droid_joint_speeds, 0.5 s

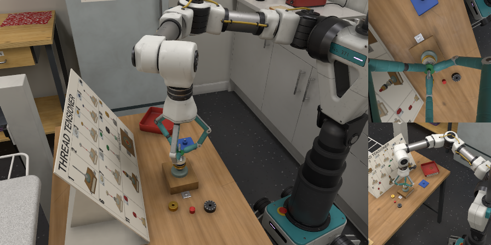R joints 105 25 -94 78 -82 91 121, 602 -32 80, 0 0 -100, -37 93 0, 17, tips 0 -14 166, 13 7 167, -13 7 167. Torso joints 270. Camera 867 518 640, -36 -73 -58, -90 44 1

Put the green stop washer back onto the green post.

[0.00, 0.00, 0.00, 0.00, 0.00, 0.00, 0.00, 0.99, 0.000, -0.007, 0.006, 0.009, 0.007, 0.006, -0.010, 0.005, 0.007, 0.000]
